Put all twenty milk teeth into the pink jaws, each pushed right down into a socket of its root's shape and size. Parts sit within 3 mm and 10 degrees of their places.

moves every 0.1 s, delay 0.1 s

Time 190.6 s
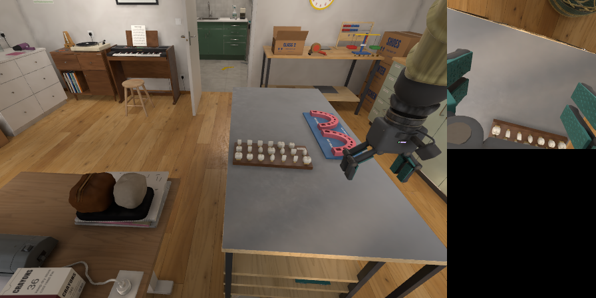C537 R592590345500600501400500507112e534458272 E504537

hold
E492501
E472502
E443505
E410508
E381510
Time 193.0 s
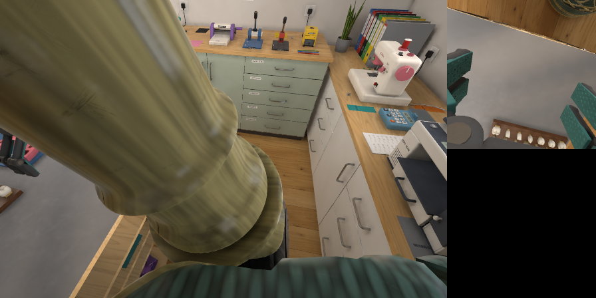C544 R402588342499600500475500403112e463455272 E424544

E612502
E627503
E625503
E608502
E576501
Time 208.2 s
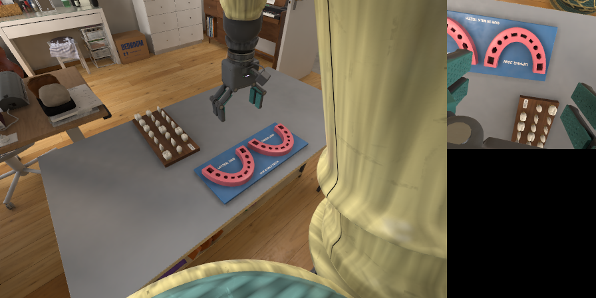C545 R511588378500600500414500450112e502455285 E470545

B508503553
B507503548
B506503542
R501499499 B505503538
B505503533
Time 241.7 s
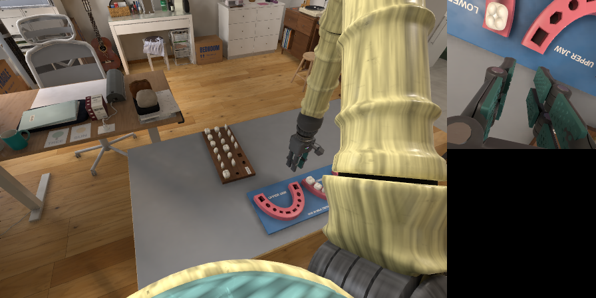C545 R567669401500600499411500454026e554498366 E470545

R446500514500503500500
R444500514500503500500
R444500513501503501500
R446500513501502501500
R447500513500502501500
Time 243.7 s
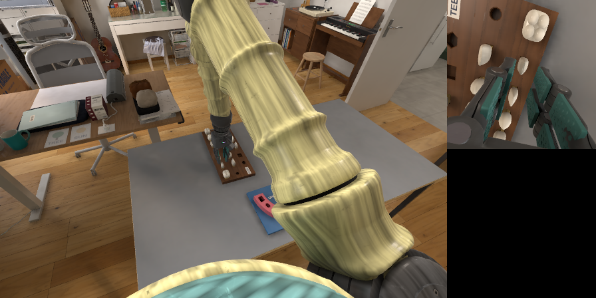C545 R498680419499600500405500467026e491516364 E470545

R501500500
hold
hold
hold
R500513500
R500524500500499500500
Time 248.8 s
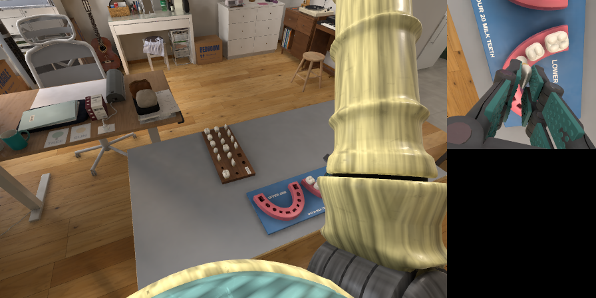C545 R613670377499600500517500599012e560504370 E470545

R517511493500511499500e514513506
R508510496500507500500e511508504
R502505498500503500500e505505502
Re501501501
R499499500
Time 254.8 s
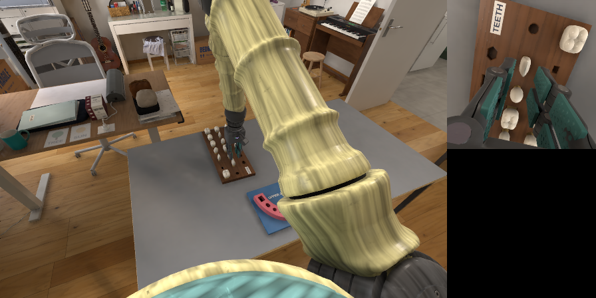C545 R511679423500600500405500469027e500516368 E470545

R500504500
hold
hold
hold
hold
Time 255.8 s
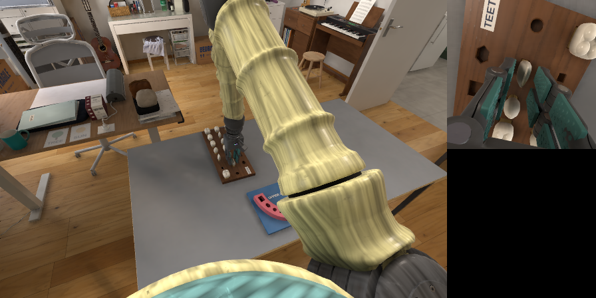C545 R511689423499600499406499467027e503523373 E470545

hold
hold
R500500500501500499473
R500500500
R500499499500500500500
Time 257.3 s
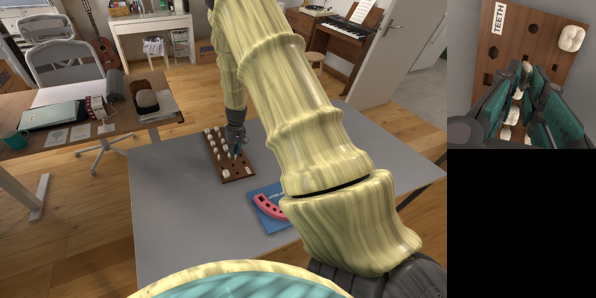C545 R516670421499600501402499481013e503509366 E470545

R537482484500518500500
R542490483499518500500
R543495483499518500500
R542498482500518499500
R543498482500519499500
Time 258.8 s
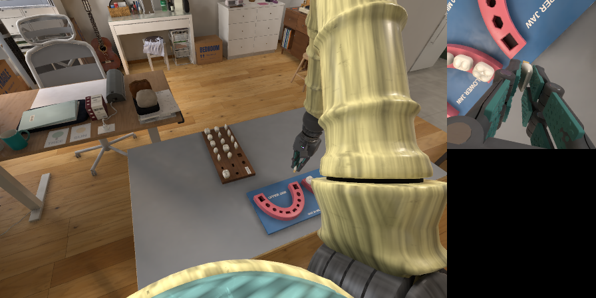C545 R583666393499600501430498572013e549497365 E470545

R542499482500518499500e523502500
R542499481500518500500e523503500
R542500481500518500500e526503500
R543501482500518500500e526505500
R542504482500518499500e526507500
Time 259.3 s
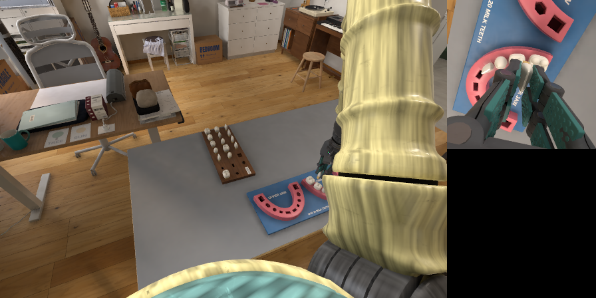C545 R608667383499600501462498592013e564498365 E470545

R540506482499518499500e526509501
R535508485500516500500e525511502
R528511488500514500500e522513504
R517512492500510499500e516512504
R508510496500506499500
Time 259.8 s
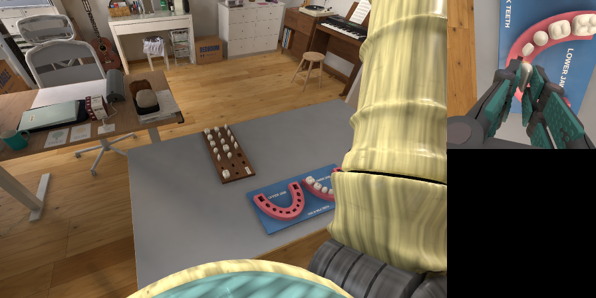C545 R623673376499600501486499599013e576504366 E470545

R502505498500503499500
hold
hold
hold
hold
R498499500
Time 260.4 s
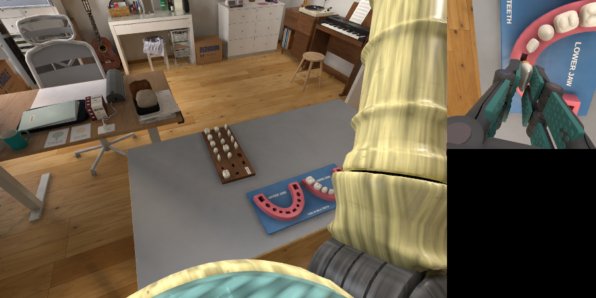C545 R623673376500600501488499599013e577505366 E470545

hold
hold
hold
hold
R500513499500500502500
R500526499499500502500
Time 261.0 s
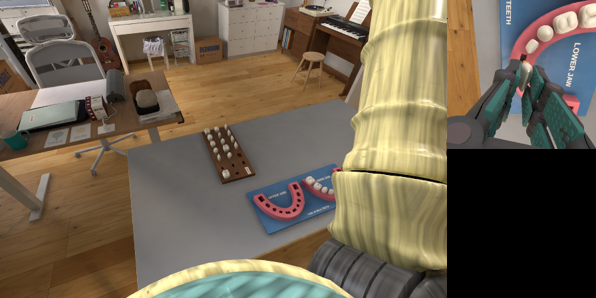C545 R623674376499600501488499599013e579507367 E470545

R501528499
R501521500
R499516500
R499514499501500500500
R498508499
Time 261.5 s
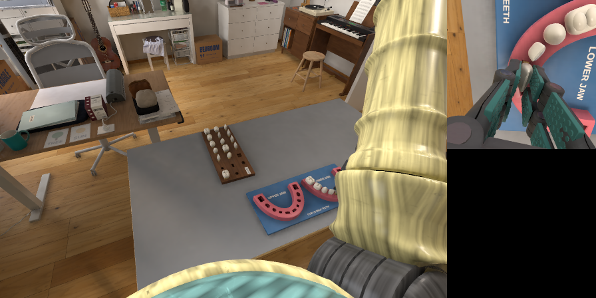C545 R623687376498600500488500599013e587515368 E470545

hold
hold
R499501500500500500510
R499501499500500500508
hold
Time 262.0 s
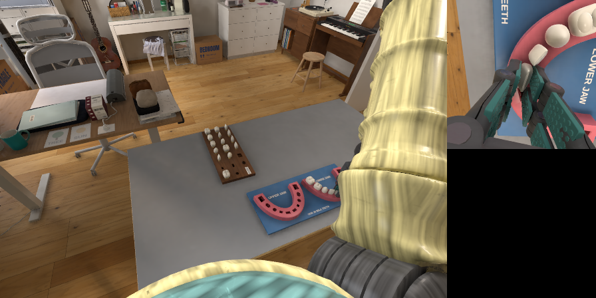C545 R623688376498600500488499599022e589516369 E470545

hold
R500496500
R500489500
R499481500
R499474499
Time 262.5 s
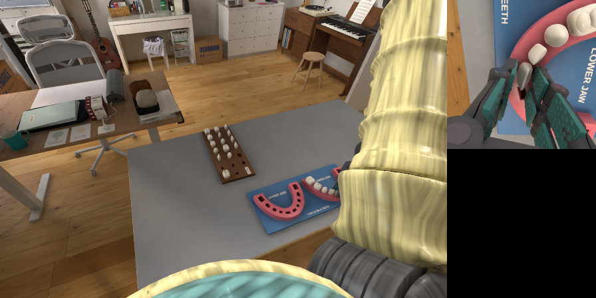C545 R623685376498600500488500599022e586513368 E470545

R492470504500496500505
R480470513500489500500e460481500
R469476521500483500500
R462485526500482500500
R460493528499482501500
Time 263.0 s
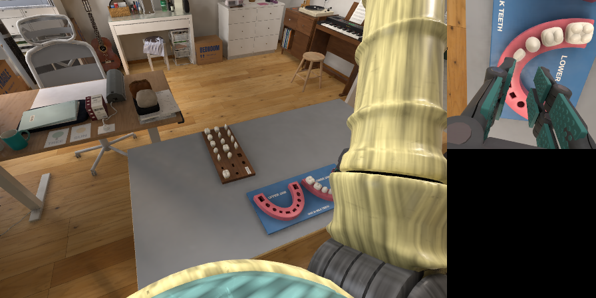C545 R612670384498600500467499594027e568503367 E470545

R460497529500482501500
R459499529500482500500
R458499528500482500500e466503506
R458500528500482500500e466504505
R459500529501482501500e469505504
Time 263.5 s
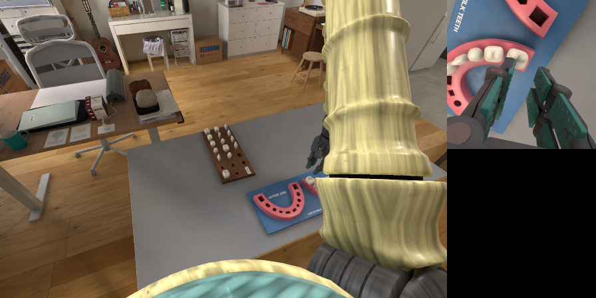C545 R592670398498600499440500580027e548504371 E470545

R460500529501482501500e471505503
R459499529501482500500
R458500528501482500500
R458500528501482500500
R460499529500482500500
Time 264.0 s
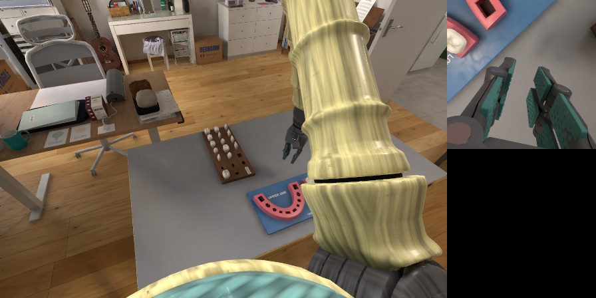C545 R570670414498600499417499556027e532508372 E470545

R460500529500482501500
R458500528501482501500e475509501
R459500527501482500500
R458499528501482500500
R459500529501482500500
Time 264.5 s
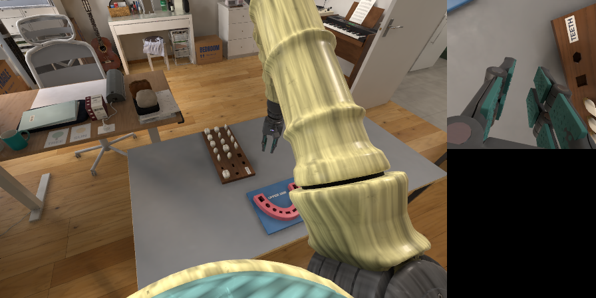C545 R548670430499600499403499524027e516513372 E470545

R460501529501482500500
R460502528500482500500
R459504528500482501500
R459507528501482501500e484519504
R464512525501482500500
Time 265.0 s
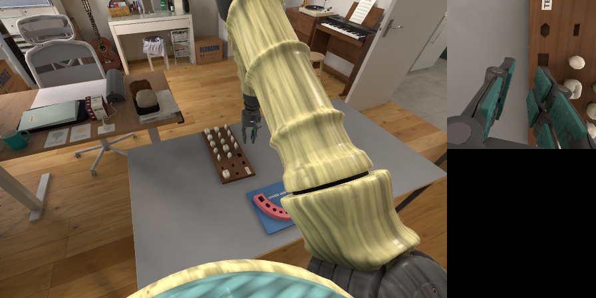C545 R526671445499600499400499491027e507522374 E470545

R471516520501484500500
R480517514501488500500
R491515507501492500500
R497510502501496501500
R499504499
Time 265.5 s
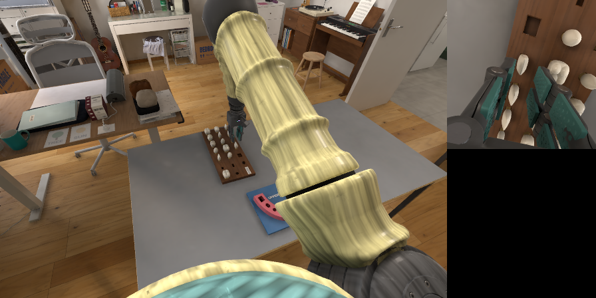C545 R515679454500600500405500468027e504531377 E470545

hold
hold
hold
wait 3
R501499500
hold
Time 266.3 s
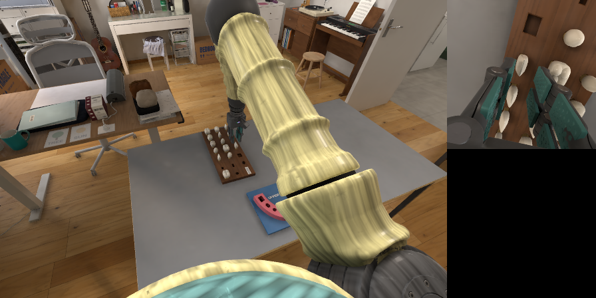C545 R515680454499600500405499468027e504531377 E470545

hold
hold
R500512499500499499500
R502524499
R502525500
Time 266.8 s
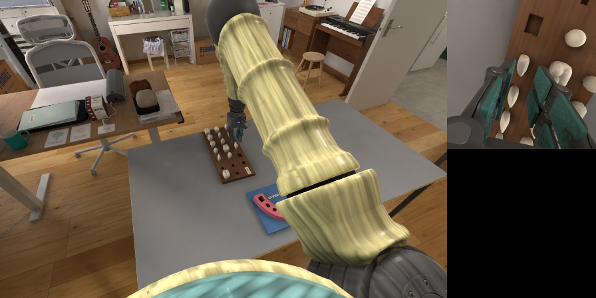C545 R516685454500600500406500467027e505535379 E470545

R501516501
R499507499
R499501498
hold
R500499500500500500473
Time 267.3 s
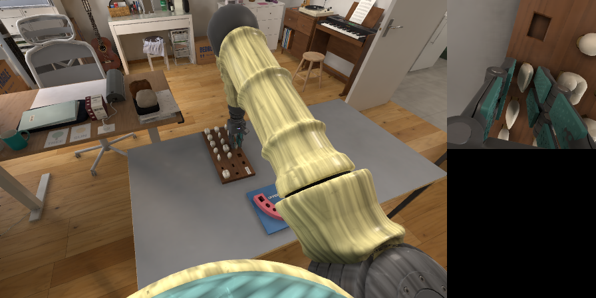C545 R516689454500600500406500467027e505538380 E470545

R500500500
hold
hold
hold
hold
R500493500
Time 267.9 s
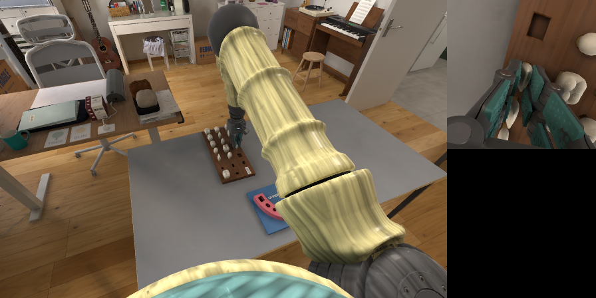C545 R516689454500600500406500467013e505538380 E470545

R500485500
R499473500
R501465498500501500500e498475490
R511460492500506500500e500468487
R524462484500511500500e505465486
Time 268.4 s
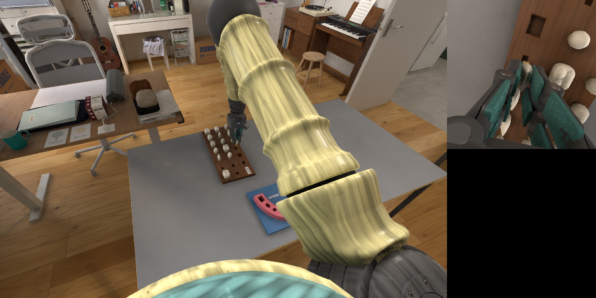C545 R516677453500600500405500468013e505526375 E470545

R536471478500514500500
R544482473499515500500
R547492470499514500500
R547497470499514500500
R548499469499514500500
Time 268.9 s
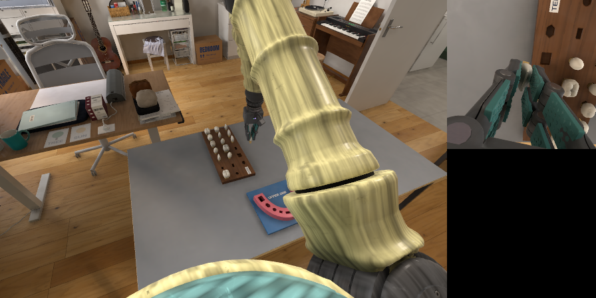C545 R537666440499600501400499493013e517512372 E470545

R548498470500514499500e525487498
R547499469500514499500e525489498
R547499469500515499500e528490498
R547499470500515500500e531490498
R548499470499514500500
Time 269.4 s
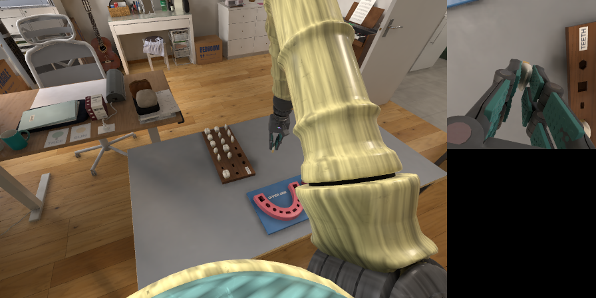C545 R566666422499600501403499523013e533505370 E470545

R548499469499514500500
R547499469500514499500
R547499470500514499500
R547499469500514500500
R548499469500514500500e535496494
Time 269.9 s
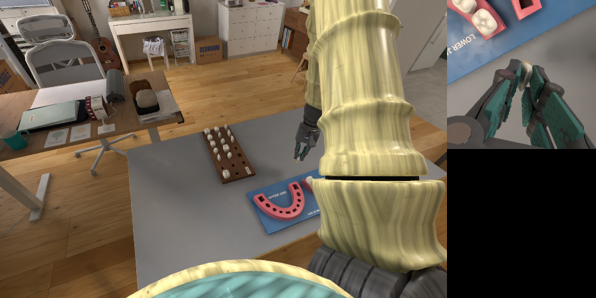C545 R589666407499600501411499545013e554501368 E470545

R548499469500514500500
R547499470499514499500
R547500470499514499500
R547503470500514499500
R545506470500514500500
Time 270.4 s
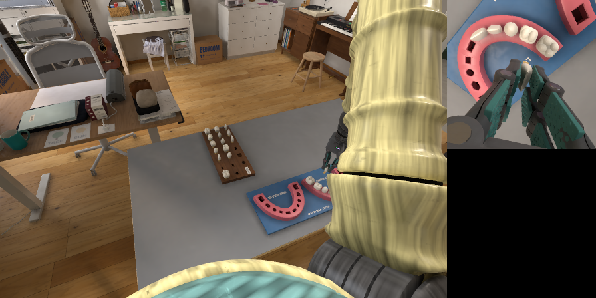C545 R615666390499600500426499567013e574500363 E470545

R537510475500513500500
R527512482500511499500
R515511490500508499500
R506509495500505499500
R501504498
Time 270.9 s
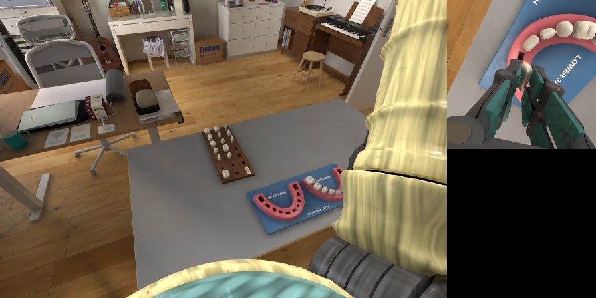C545 R630673380499600501441499581013e587504362 E470545

R500500499500501500500
R499499500
hold
hold
hold
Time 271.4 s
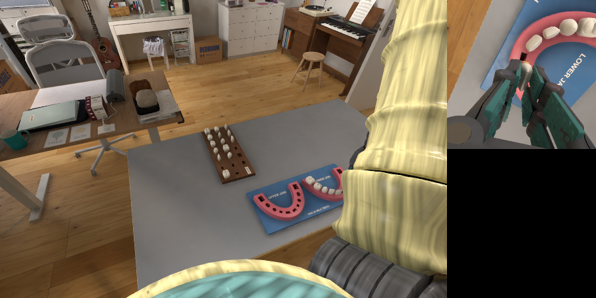C545 R630673380499600501442499581013e587505362 E470545

R499499499
R498499499
hold
hold
hold
R500512499498500500500e496513511
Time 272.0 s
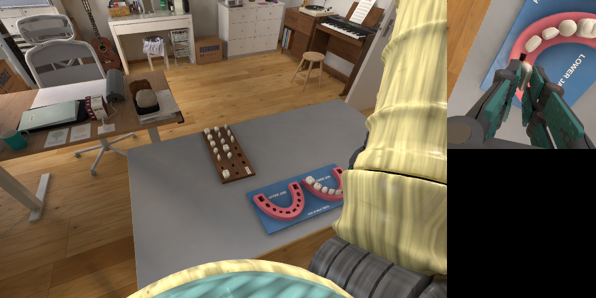C545 R630673380499600501442499581013e587505362 E470545

R499524499496500500500
R499526500
R500521500
R500516498
R499515498
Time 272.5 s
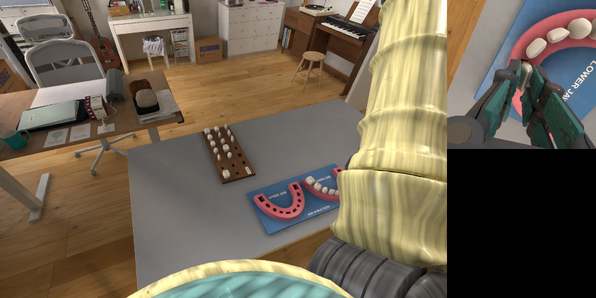C545 R629685380499600497442502581013e588515368 E470545

R498509500
hold
hold
R499500500500500500510
R499500500500500500508
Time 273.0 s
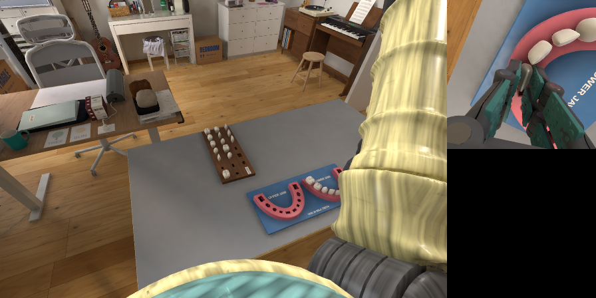C545 R630687380499600497442502581015e590517369 E470545

hold
hold
R500498499
R500493499
R499485500
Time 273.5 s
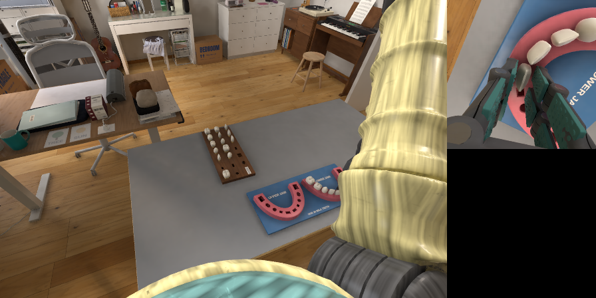C545 R630687380499600497442502581022e589517369 E470545

R499477500
R496471501500499500504
R482469505500494500500
R467471512500489500500
R455480515500487500500e460483501
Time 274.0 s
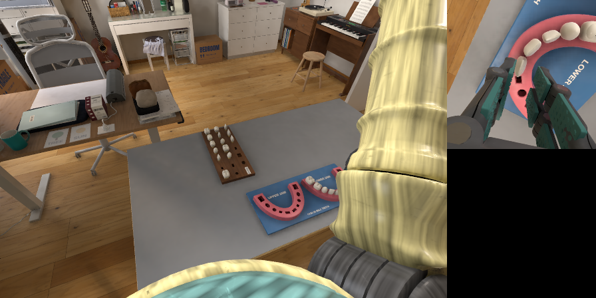C545 R624674382499600497437502578026e577505366 E470545

R449489518500487500500
R448496518500487500500
R450499519500487501500
R450501519500487501500
R448500519500487501500
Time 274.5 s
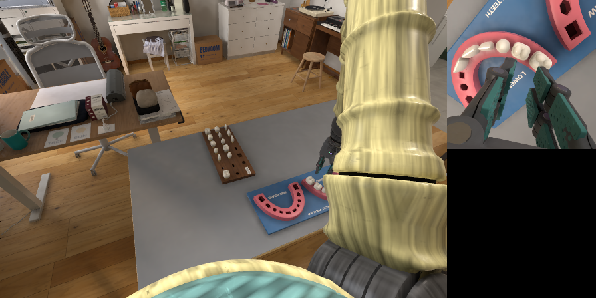C545 R596670393500600497419502558026e557502368 E470545

R447499519500487501500
R447499519501487501500
R449500518501487501500e462502501
R449500519500487501500e460503500
R448500519500487501500e462503499
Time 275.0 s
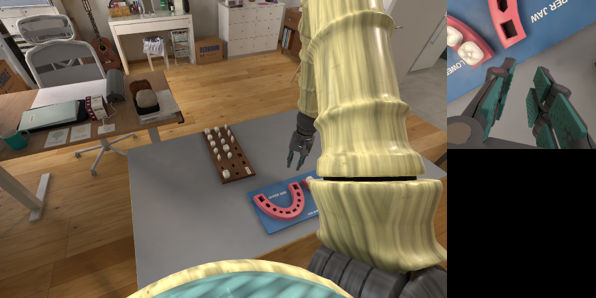C545 R568670404500600498407501536026e536502369 E470545

R448500519501487501500e464503498
R449499519501487501500e465504497
R449500518500487500500e466505497
R448500519500487500500e466506496
R447500519501487501500e467507495
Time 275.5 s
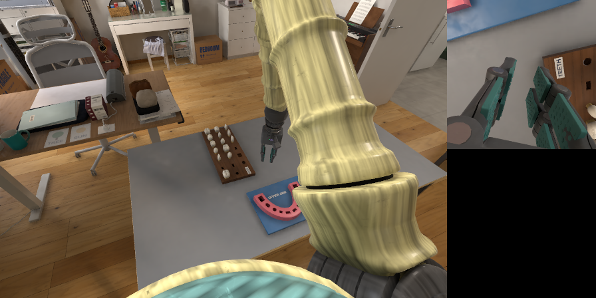C545 R543670413500600498401501515026e516505367 E470545

R448500518501487501500
R449500518501487501500
R449501519501487501500
R449503519500487501500
R449506519500487501500
